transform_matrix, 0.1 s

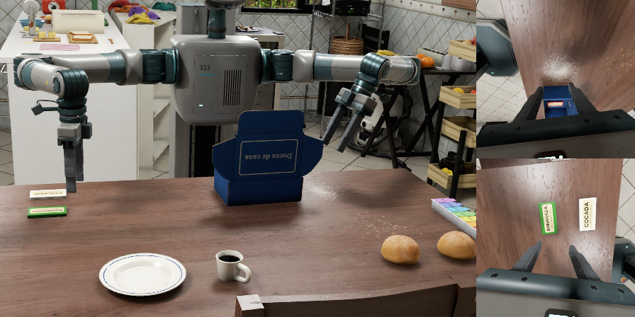R 613 -511 79, -1 1 -100, -96 26 1, 72. L 558 236 136, 9 -47 -88, 98 19 0, 66. Base. Camera 2174 -563 672, -90 28 -32, 28 96 5
right matrix: -0.265 -0.964 -0.005 0.613 -0.964 0.265 0.006 -0.511 -0.004 0.007 -1.000 0.079; gripper: 0.072
left matrix: -0.165 0.982 0.088 0.558 0.865 0.187 -0.466 0.236 -0.474 -0.001 -0.880 0.136; gripper: 0.066
base: 0.000 0.000 0.000

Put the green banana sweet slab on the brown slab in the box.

right matrix: -0.028 -1.000 0.002 0.624 -1.000 0.028 -0.003 -0.578 0.003 -0.002 -1.000 0.068
left matrix: -0.165 0.982 0.087 0.558 0.864 0.186 -0.468 0.236 -0.476 -0.001 -0.880 0.136
